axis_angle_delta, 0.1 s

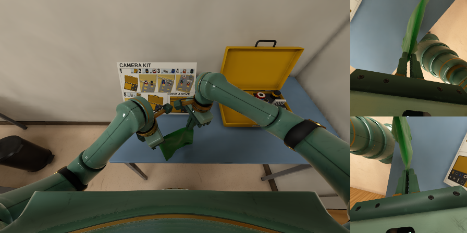R 382 -61 202, -10 21 -97, 89 46 1, 4. L 323 60 201, 11 -20 -97, -89 -45 -1, 8. Base. Head 0 56. Camera 109 1 676, 56 0 -83, 0 -100 0

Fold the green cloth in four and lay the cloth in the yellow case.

right position: -3.3 -0.7 1.5; rotation: 0.06 0.06 -1.00 18.1; gripper: 0.4
left position: 0.6 0.9 1.5; rotation: -0.06 0.03 -1.00 17.5; gripper: 0.6
base: 0.0 0.0 0.0
